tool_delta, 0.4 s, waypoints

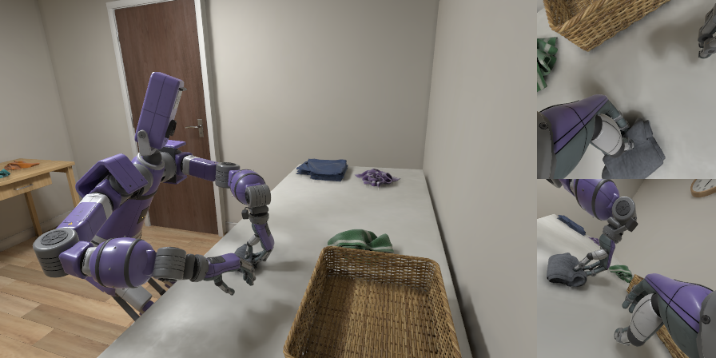R -108 540 771, 35 91 22, 77 -41 48, 36, tips 15 21 125, 21 72 125, 4 73 125, -13 73 121. L -90 576 964, -60 79 13, -77 -61 18, 4, tips 15 -38 124, 19 -58 126, 5 -57 125, -13 -53 122. Base. Camera 1393, -1 30 95, 100 5 0

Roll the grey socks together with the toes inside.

R500500500500500500501t500500500r500500500 L499494496512500499521t501515500i501487499m499485500r501483500 B500500500
